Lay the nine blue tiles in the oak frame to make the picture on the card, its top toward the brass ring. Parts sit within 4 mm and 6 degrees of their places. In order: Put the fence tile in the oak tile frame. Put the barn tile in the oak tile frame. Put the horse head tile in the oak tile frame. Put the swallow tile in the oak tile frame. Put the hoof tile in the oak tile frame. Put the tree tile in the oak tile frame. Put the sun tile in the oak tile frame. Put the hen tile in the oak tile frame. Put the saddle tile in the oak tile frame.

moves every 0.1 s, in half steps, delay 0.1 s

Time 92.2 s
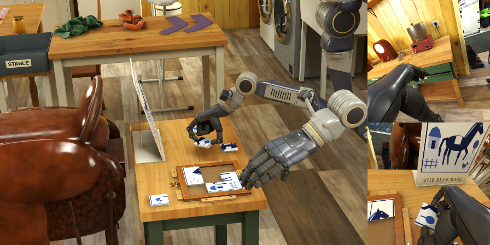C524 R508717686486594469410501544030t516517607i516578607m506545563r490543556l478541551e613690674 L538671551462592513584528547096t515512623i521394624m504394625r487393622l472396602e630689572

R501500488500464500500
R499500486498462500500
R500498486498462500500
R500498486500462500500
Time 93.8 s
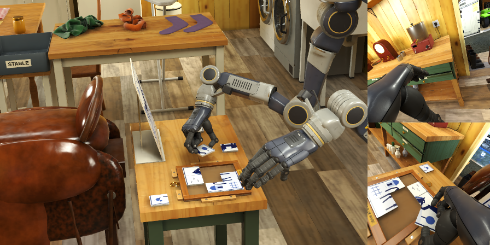C524 R508717672524594475423502436030t515516608i516577607m506545563r490543556l478541551e582687675 L538671551462592513584528547096t515512623i521394624m504394625r487393622l472396602e630689572

R500498484500462500500
R500498484502464500500
R502498484502464500500
R502498484500464500500
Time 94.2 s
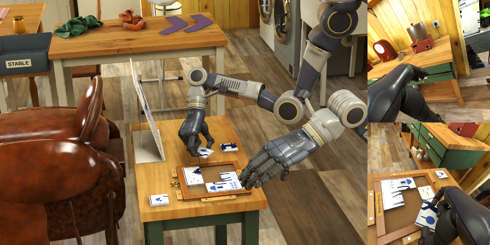C524 R508717669530594483445503416030t515516608i516577607m506545563r490543556l478541551e574684676 L538671551462592513584528547096t515512623i521394624m504394625r487393622l472396602e631689572

R500498484500464500500
R500498482500462500500
R502498482500462500500
R502498482500464500500
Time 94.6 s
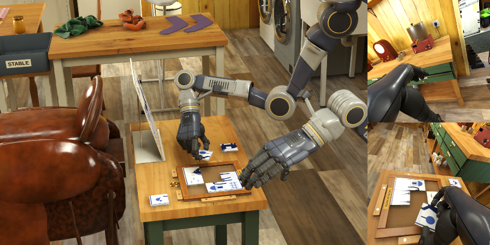C524 R507717666534594493472503404030t515516608i516577607m506545563r490543556l478541551e568680677 L538671551462592513584528547096t515512623i521394624m504394625r487393622l472396602e631689572

R502500484500464500500
R502510484500462500500
R502518484500464500500
R503520488500474502500
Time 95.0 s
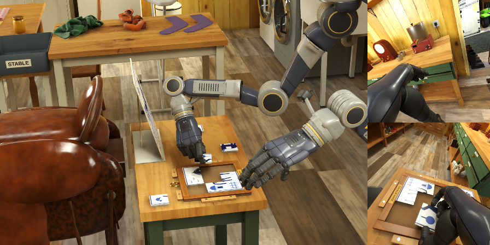C524 R508719662535594503500503400030t515516608i516577607m506545563r490543556l478541551e561676677 L538671551462592513584528547096t515512623i521394624m504394625r487393622l472396602e631689572

R503516492500484502500
R504508496500492500500
hold
hold
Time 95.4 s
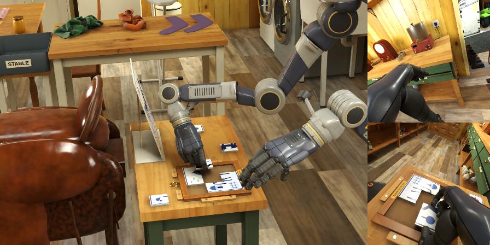C524 R508722661534594507511503401030t515516608i516577607m506545563r490543556l478541551e559674677 L538671551462592513584528547096t515512623i521394624m504394625r487393622l472396602e631689572

hold
hold
R502498498
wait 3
R518506502502500502500
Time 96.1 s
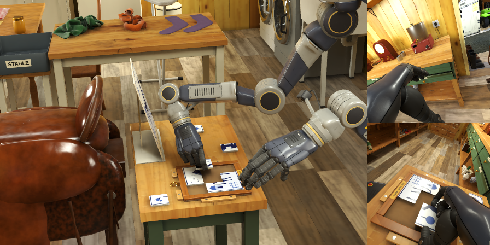C524 R508722661534594507511503401030t515516608i516577607m506545563r490543556l478541551e559674677 L538671551462592513584528547096t515512623i521394624m504394625r487393622l472396602e631689572

R532514503504500502500
R526516501
R512514501
R506516501
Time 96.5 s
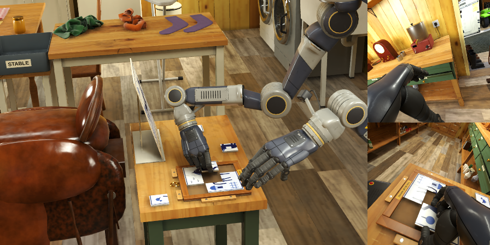C524 R512725661533594508511505401030t515516608i516577607m506545563r490543556l478541551e563678677 L539671551462592513584528547096t515512623i521394624m504394625r487393622l472396602e631689572

R502516502
R496510502
R494502505
R496498504
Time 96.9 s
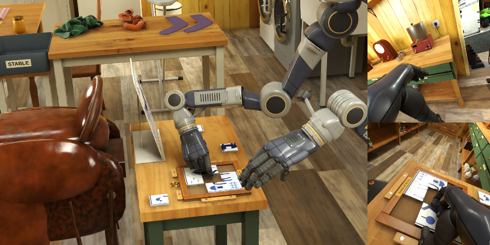C524 R512728662534594508511505401030t515516608i516577607m506545563r490543556l478541551e563678677 L538671551462592513584528547096t515512623i521394624m504394625r487393622l472396602e631689572

Rt501505499i501495499
Rt500502500i500498500
R502496500t500499501i500501500
R502494500t499498503i499502502
Rt499496506i499504504
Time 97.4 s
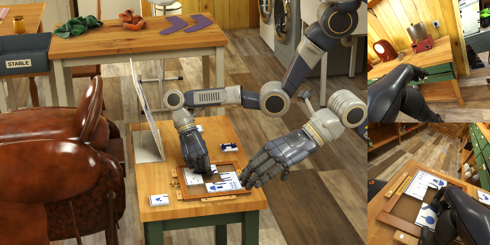C524 R511728662534594508511505401030t516516608i516577608m506545563r490543556l478541551e562677677 L538671551462592513584528547096t515512623i521394624m504394625r487393622l472396602e631689572

R502498500t499497503i499505506m500499504r500499502l500499501
Rt499497502m500499505
R504500502t498496501i500501502m500499505l500499501
R504488502t498496502r500500502l500500502
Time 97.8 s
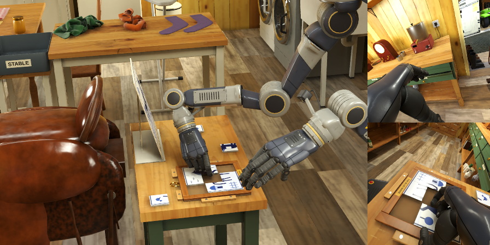C524 R511727662533594508511505401034t515515612i515583613m506544566r490542558l478541552e562677677 L539671551462592513584528547096t515512623i521394624m504394625r487393622l472396602e631689572

R503472506500504500500t498496502
R497456530498516498500t501499500m500500502r500500502
R496450557498530496500m500500504r500500502l501500502e495496513
R493464569500538496500l501498503
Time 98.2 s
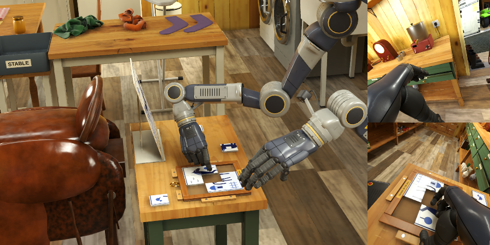C524 R511722665534594506506505400038t513511614i515583614m506544569r490542560l478541554e563677678 L538671551462592513584528547096t515512623i521394624m504394625r487393622l472396602e631689572

R494486571500538496500m500500503r500500502l501498503
R494496571498538496500r500500502l500499504
R494498571498538498500m500500501l500500502
R494498571500536498500m500500501r500500502l500500502
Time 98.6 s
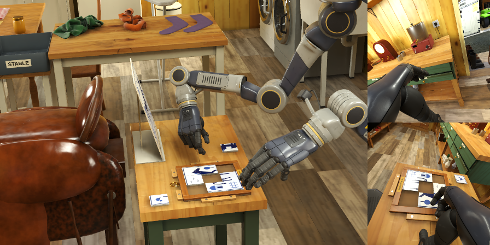C524 R509717680537593494476503403037t515511613i515583614m506544573r490542562l479539557e563677683 L538671551462592513584528547096t515512623i521394624m504394625r487393622l472396602e631689572

R495498569500536496500
R495498569498538498500
R495500569498538498500r500499501
R495500569498538498500
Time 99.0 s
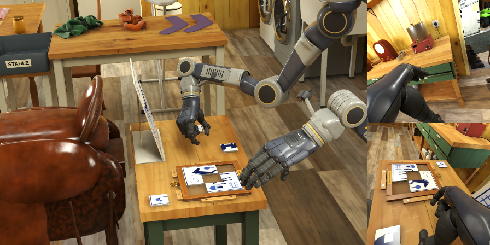C524 R507717696535592482449503414037t515511613i515583614m506544574r490542564l478539559e563676689 L538671551462592513584528547096t515512623i521394624m504394625r487393622l472396602e631689572

R493498569498538498500
R495498569498536498500r500499501
R497498569498536500500
R495498569498538500500
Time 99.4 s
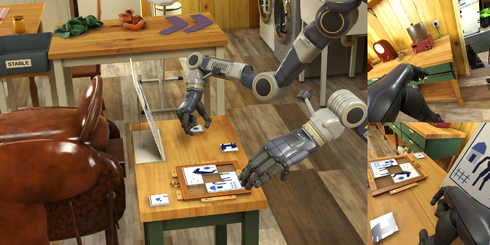C524 R505717711530590470427502432037t515511613i515583614m506544574r490541565l478539559e562673696 L538671551462592513584528547096t515512623i521394624m504394625r487393622l472396602e631689572

R495498569498538500500
R497498569498538500500
R497498569498538500500
R497500569498536500500
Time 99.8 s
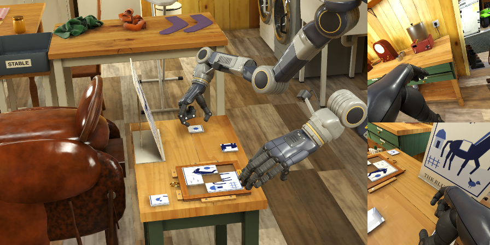C524 R503717726520589460410501456037t515511613i515583614m506544574r490540566l478539559e563671702 L538671551462592513584528547096t515512623i521394624m504394625r487393622l472396602e631689572

R497504567498536500500
R498508555498532500500
R499506542498524500500
R500504522500512500500
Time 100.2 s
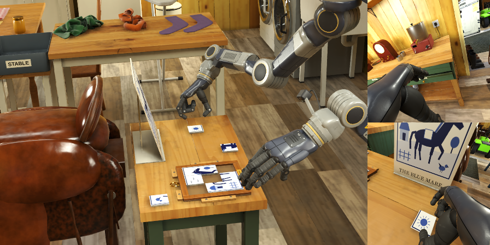C524 R502718741509588454402500482037t515511613i515583614m506544574r490540566l478539559e563668708 L538671551462592513584528547096t515512623i521394624m504394625r487393622l472396602e631689572

R501500506502504502500
hold
hold
hold
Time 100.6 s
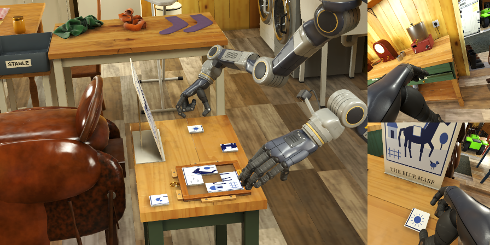C524 R501719744506588454401500488037t515511613i515583614m506544574r490540566l478539559e564668709 L538671551462592513584528547096t515512623i521394624m504394625r487393622l472396602e631689572

hold
R508520481
R510540465
R507538467
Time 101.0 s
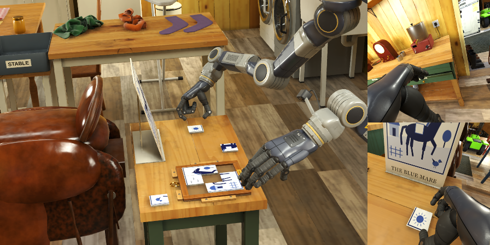C524 R502723741506588454401500487037t515511613i515583614m506544574r490540566l478539559e564669708 L538671551462592513584528547096t515512623i521394624m504394625r487393622l472396602e631689572

R504526479
R505518491
R504512498t501504496i501496494
R502508498t501505494i501495494
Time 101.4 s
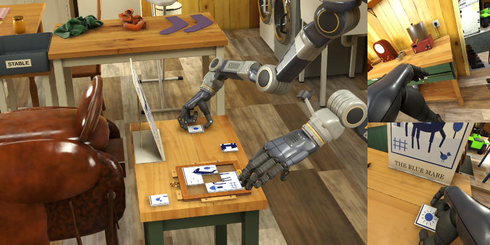C524 R502728737506588454401500488037t515511613i515582614m506544574r490540566l478539559e566672704 L538671551462592513584528547096t515512623i521394624m504394625r487393622l472396602e631689572

R502504498t501505495i501495495
R504504496t501503497i501496499
Rt501504499i500501500
R504502496t500502500i500498500
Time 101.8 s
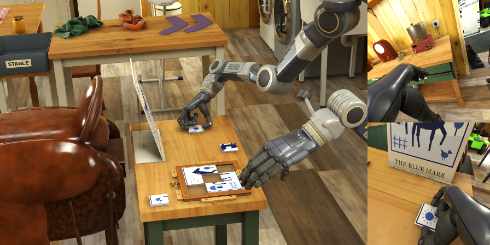C524 R502730737505588454401500488029t516516607i517577608m506544574r490540566l478539559e566672704 L538671551462592513584528547096t515512623i521394624m504394625r487393622l472396602e631689572

Rt500504499i500495499m500500498r500500498l501501499
R502502498m500500497r500500497l501501498
Rm500500497l501500497
R502500498t500505499i501494499m500500497r500500497l500500497
R502486498i501493499m500500497r500500497
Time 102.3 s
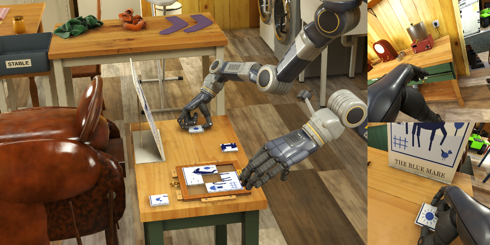C524 R502730737505588454401500488029t516517607i516578607m506544571r490540563l479539557e566672704 L538671551462592513584528547096t515512623i521394624m504394625r487393622l472396602e631689572

R503470494500502498500t500506499m500500497r500500497l500500498
R503454472500512500500t500507498i501492498m500500497r500500497l501501498
R504446447500522502500
R507452431500530500500m500500497r500501497l500501498
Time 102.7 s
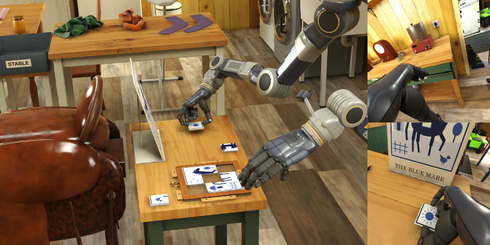C524 R502724734504589454400500492029t516517607i516578608m506544568r491540560l479540555e567675699 L538671552462592513584528547096t515512623i521394624m504394625r487393622l472396602e630689572

R507470419498534500500
R507486413498536502500m500500497l500500498
R507494413498538502500
R507498413498538500500m500501498r499501499l500501499
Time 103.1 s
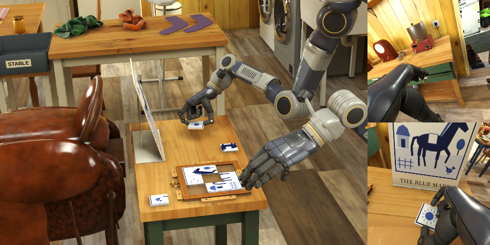C524 R503717717492589455401499517029t517517607i516578608m507544565r491541557l479541552e580686680 L538671551462592513584528547096t515512623i521394624m504394625r487393622l472396602e630689572

R507500413500538500500
R507498413500538502500
R505498411498538502500t499507498r500502499
R505498411498538502500
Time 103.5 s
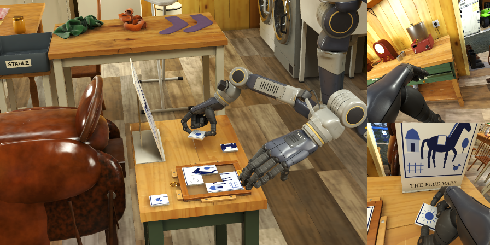C524 R503717698479589460411499545029t517517607i516578608m506545563r490542556l478541551e604690672 L538671551462592513584528547096t515512623i521394624m504394625r487393622l472396602e630689572

R505500411500538502500
R505500411500538502500
R505498413498540502500
R505498413498540500500
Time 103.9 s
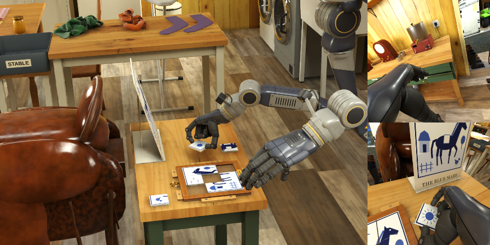C524 R504717679467589468427498568029t516517607i516578608m506545563r490543556l478542551e618689676 L538671551462592513584528547096t515512623i521394624m504394625r487393622l472396602e630689572

R503498413500540500500
R503500415502540500500
R503498413500538500500
R503500413500538500500
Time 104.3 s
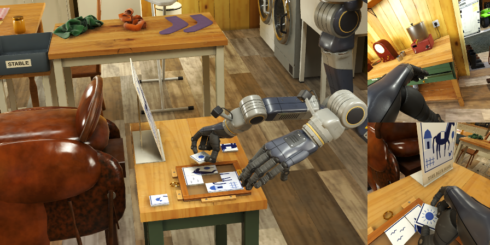C524 R504717659459589479450497587029t516517607i516578608m506545563r490543556l478542551e610690677 L538671551462592513584528547096t515512623i521394624m504394625r487393622l472396602e630689572

R503506413500540500500
R503512417500536500500
R502518429500530500500
R503518451500522500500
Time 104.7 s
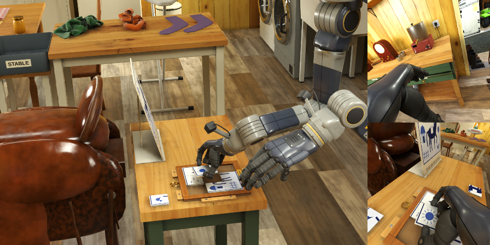C524 R504719641454588493477496597029t516517607i516578608m506545563r490543556l478542551e593689667 L538671551462592513584528547096t515512623i521394624m504394625r487393622l472396602e630689572

R504508479
hold
hold
hold
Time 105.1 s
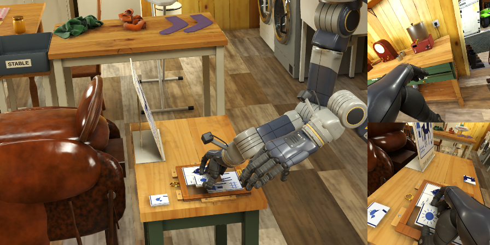C524 R505721634453588498487496599029t516517607i516578608m506545563r490543556l478542551e588687662 L538671551462592513584528547096t515512623i521394624m504394625r487393622l472396602e631689572

hold
R500500500
R498500502
R500500502
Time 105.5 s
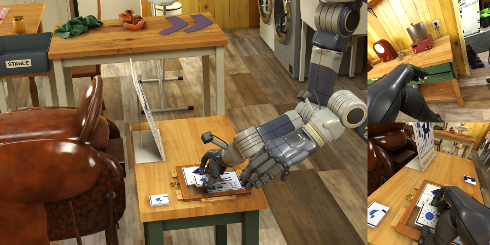C524 R504721634453588497487496599029t516517607i516578608m506545563r490543556l478542551e588687662 L538671551462592513584528547096t515512623i521394624m504394625r487393622l472396602e631689572

hold
hold
R486508500
R472516497500502500500
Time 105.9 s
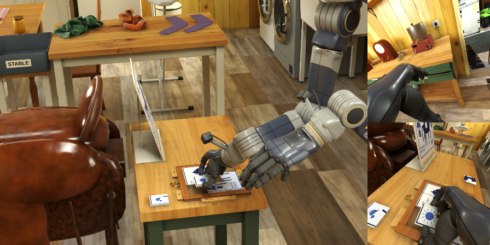C524 R504722634453588497487496599029t516517607i516578608m506545563r490543556l478542551e588687662 L539671551462592513584528547096t515512623i521394624m504394625r487393622l472396602e631689572

R478516498
R490514501
R500514502
R502514500
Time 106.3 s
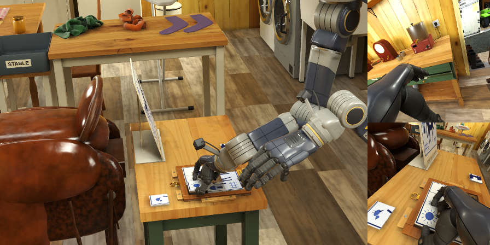C524 R499726634453588498488496599029t516517607i516578608m506545563r490543556l478542551e585686660 L538671551462592513584528547096t515512623i521394624m504394625r487393622l472396602e631689572

R500510498
R497502494
hold
R500498498t500505499i501493498
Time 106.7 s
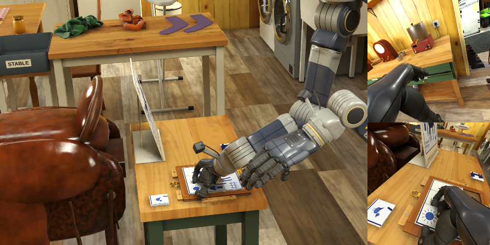C524 R499728633453588498488496599029t516517607i516578608m506545563r490543556l478542551e584686660 L539671551462592513584528547096t515512623i521394624m504394625r487393622l472396602e631689572

Rt500501500i500497500
Rt500499500i500500501
Rt500498501i500502504
hold
hold
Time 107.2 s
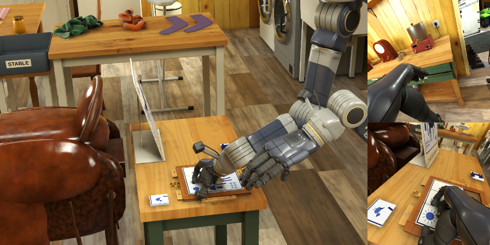C524 R499727633453588498488496599030t516517607i516579610m506545563r490543556l478542551e584686659 L538671551462592513584528547096t515512623i521394624m504394625r487393622l472396602e631689572

Rt500499500
hold
hold
R502488502i499501501
R496470500t499497503i499505505
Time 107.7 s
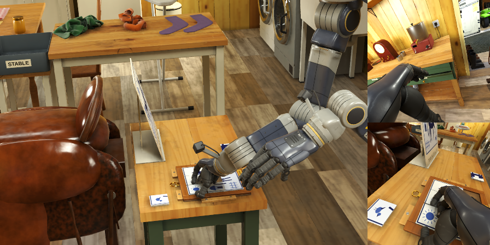C524 R499727633453588498487496599032t516515608i516579611m506545563r490543556l478542551e584686659 L539671551462592513584528547096t515512623i521394624m504394625r487393622l472396602e631689572

R473456491500500498500t499495505i499502502m500499504r500499502l500499502
R445452478498498496500t499496505m500498507r500498506l500499503
R428472469495498494500i500499499m500498508r500499504l500499503
R424494468495500492500t500500501m500500506r500497504l501497504
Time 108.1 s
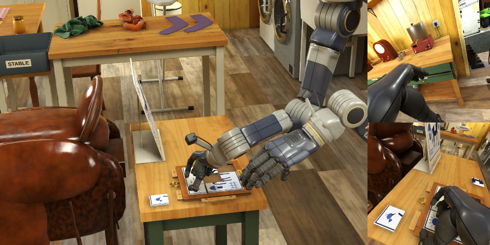C524 R493719630454589497487497599037t515511612i515582614m507544566r490542558l478541553e578683655 L539671551462592513584528547096t515512623i521394624m504394625r487393622l472396602e631689572

R441504476m500501504r500498504l501498503
R464504484498498498500m500501503l501499503
R485502494
R498498500r500500502l500500502
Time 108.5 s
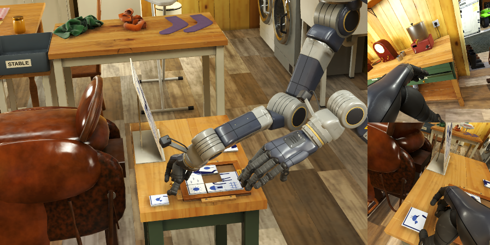C524 R479719624458591495486499599037t515511613i515582614m506544573r490539564l479538557e567674648 L538671551462592513584528547096t515512623i521394624m504394625r487393622l472396602e631689572

hold
Rr500501501l500500501
R498502500r500501501l500501501
R484520500
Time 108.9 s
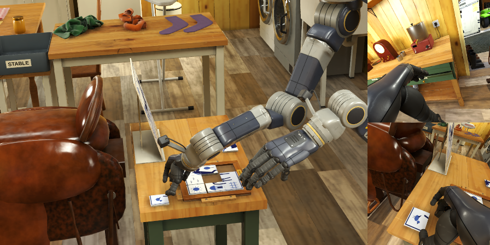C524 R479719624458591494486500599037t515511613i515582614m506544574r490540565l479538559e566674647 L539671551462592513584528547096t515512623i521394624m504394625r487393622l472396602e631689572

R470538497500502500500
R474536497
R486526500
R496518502
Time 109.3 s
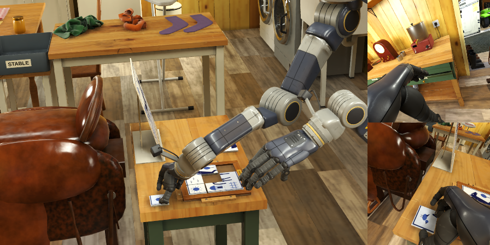C524 R473726623458591495487500599037t515511613i515582614m506544574r490540566l478539560e561668644 L538671551462592513584528547096t515512623i521394624m504394625r487393622l472396602e631689572

R500510502t501504495i501496494
R500506502t501505493i501496493
R500506500i501496494
R500506500t500503497i500496498
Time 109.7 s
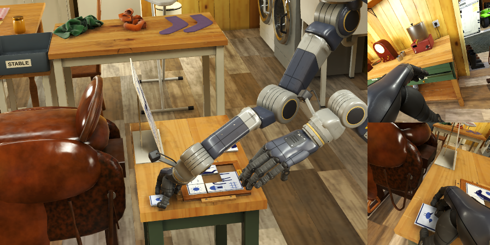C524 R472729623458591495487500599032t516514609i516578609m506544574r490540566l478539560e560666643 L539671551462592513584528547096t515512623i521394624m504394625r487393622l472396602e631689572

R500504500t501505499i500499500
Rt500502500i500498500
R502502502t500504500i500496500m500500498r500500498l500500498
Rm500500497r500500497
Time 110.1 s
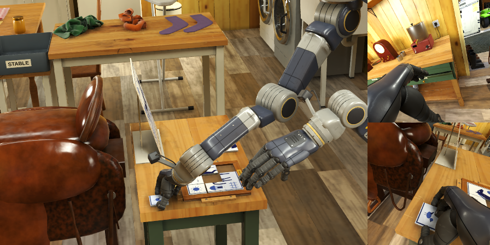C524 R472730623458590495487500599029t516517607i516578607m506544574r490540566l478539560e559665643 L539671551462592513584528547096t515512623i521394624m504394625r487393622l472396602e631689572

Rm500500497l501500497
R502500504i501495499m500500497r500500497
R502488504m500500497r500500497l501501498
R504472504500498498500
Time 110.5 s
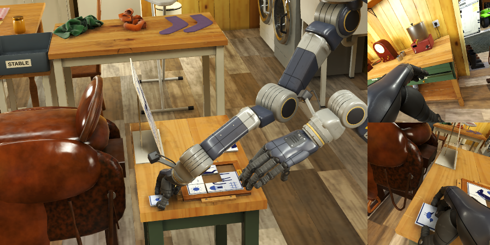C524 R472730623458591495487500599029t516517607i516578607m507544570r490540562l479539557e559665643 L539671551462592513584528547096t515512623i521394624m504394625r487393622l472396602e631689572

R507454507500488500500t500505499m500500497r500501498l500501498
R513446513500476500500t500506498i500493499m500500497r500501498l500500498
R520452518500470500500
R522468520500466502500t500507498i501492498m500500497r499501497l500500498
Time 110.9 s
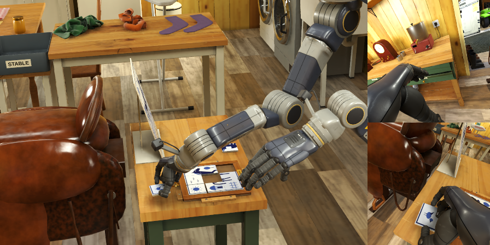C524 R474720625460591489474500597029t516517607i516578608m507544566r490541560l479540554e564673648 L538671551462592513584528547096t515512623i521394624m504394625r487393622l472396602e631689572

R520486520500464502500
R520496520500464500500
R520498520500462500500m500501499r500501498l500501498
R520500520500462502500
